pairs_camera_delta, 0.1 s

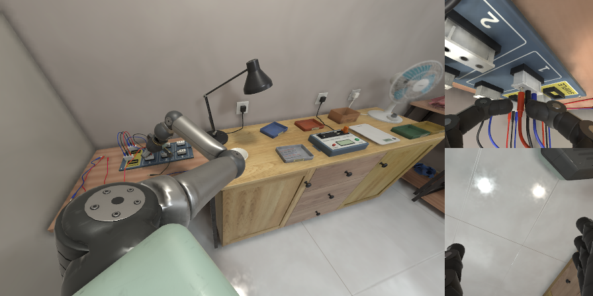R 482 553 197, 0 79 62, -71 -44 56, 126, tips 0 -75 145, 23 74 147, 0 74 147, -23 74 147. L -378 25 785, -58 40 71, -46 55 -69, 12, tips 0 16 129, 23 -98 133, 0 -14 130, -23 -99 132. Base. Head 45 38. Camera 552, 0 -79 -62

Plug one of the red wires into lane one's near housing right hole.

R: position x=+0 y=+0 z=+0 rotation rx=+0.0 ry=+0.1 rz=+0.0 | L: position x=-3 y=-7 z=-5 rotation rx=-0.5 ry=+0.9 rz=-1.1 grip=-1 thumb thumb_x=+0 thumb_y=+0 thumb_z=+0 index index_x=+0 index_y=-4 index_z=-4 middle middle_x=+0 middle_y=+0 middle_z=+0 ring ring_x=+0 ring_y=-3 ring_z=-3 | base forward=+0 left=+0 turn_left=+0.0
